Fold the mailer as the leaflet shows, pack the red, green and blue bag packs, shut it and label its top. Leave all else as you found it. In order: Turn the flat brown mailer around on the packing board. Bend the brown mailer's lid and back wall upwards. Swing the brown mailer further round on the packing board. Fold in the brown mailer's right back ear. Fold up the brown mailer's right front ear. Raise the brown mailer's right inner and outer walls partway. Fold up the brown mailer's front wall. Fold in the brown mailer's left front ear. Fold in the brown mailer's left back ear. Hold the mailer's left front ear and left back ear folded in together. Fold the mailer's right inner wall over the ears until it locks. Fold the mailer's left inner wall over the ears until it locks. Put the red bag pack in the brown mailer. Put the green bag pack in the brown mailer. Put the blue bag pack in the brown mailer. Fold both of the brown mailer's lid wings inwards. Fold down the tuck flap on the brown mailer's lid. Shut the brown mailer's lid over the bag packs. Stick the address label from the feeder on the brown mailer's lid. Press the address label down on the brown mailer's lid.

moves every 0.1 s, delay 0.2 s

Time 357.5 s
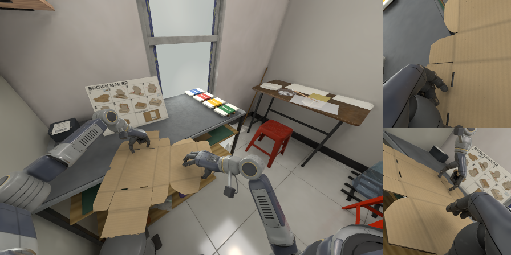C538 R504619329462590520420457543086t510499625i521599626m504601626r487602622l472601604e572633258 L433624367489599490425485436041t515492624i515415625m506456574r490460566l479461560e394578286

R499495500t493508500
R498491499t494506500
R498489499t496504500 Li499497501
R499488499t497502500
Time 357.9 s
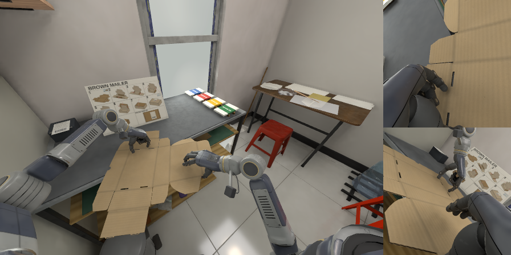C538 R505617328461590520421457542085t509500625i521599626m504601626r487602622l472601604e573632259 L433624367489599490425485436041t515492624i515414625m506456574r490460566l479461560e394578285

R499490499t499501500
Rt500499500
Rt501497500
Rt502496499 Li501500500
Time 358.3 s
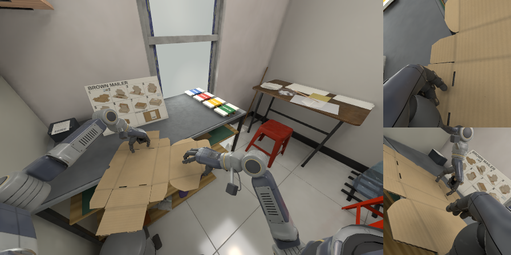C538 R505613328461590520420456542085t509500625i521599626m504601626r487602622l472601604e575631262 L433624367489599490425485435042t515492624i514413626m506456574r490460566l479461560e394578285

Rt503497499 Li500501500
R500500499500500500500t503497499
Rt503497500 L499504498i500501500
Rt502498500
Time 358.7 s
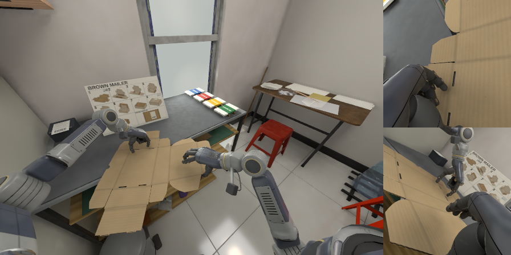C538 R504613328461590520420456541090t513495624i521599626m504601626r487602622l472601604e575631261 L433624367489599490425485435042t515492624i514413625m506456574r490460566l479461560e394578285

R500499500t501499500 Li501501500
Li501502500
hold
R502500498501500502500 L498505498501500499500
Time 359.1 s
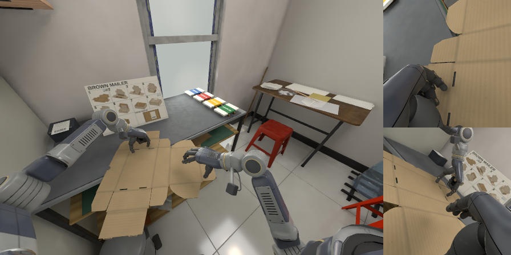C538 R504613328461590520420456541093t515492624i521599626m504601626r487602622l472601604e575631262 L433624367489599490425486435042t515492624i515413625m506456574r490460566l479461560e394578285

R505499496503499505500 L497505497504500496500i501503501
R508498493504499509500 L497506496505500494500
R512497491506499513500 L497506497506500493500
R515497491507499515500 L498505497505500494500i500503500
